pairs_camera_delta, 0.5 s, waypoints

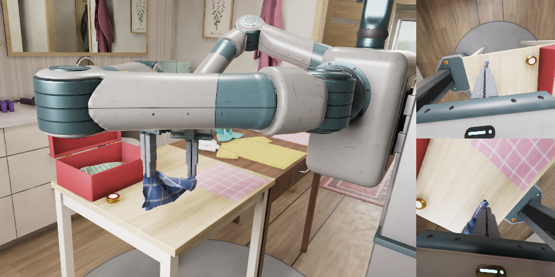R -52 111 1047, -3 96 26, 99 7 -15, 3. L -160 90 883, -2 96 27, -80 -18 57, 2. Base. Camera 534, 7 -95 -30

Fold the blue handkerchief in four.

R: position x=+0 y=+0 z=+0 rotation rx=+0.1 ry=-0.5 rz=-0.1 grip=+27 | L: position x=+0 y=+0 z=+0 grip=+2 | base forward=+0 left=+0 turn_left=+0.0
